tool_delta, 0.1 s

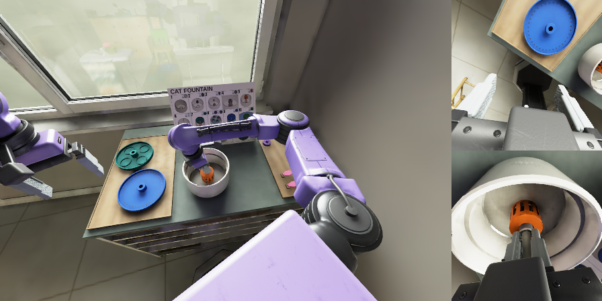R -80 526 347, 24 97 11, -41 0 91, 17. L -358 314 174, 0 100 0, 84 0 54, 94. Base. Head -32 50. Camera 612, 0 77 64, 100 0 0

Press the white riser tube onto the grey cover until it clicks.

R498500496500500500483 L501500500500500500500 B500500500 E500500
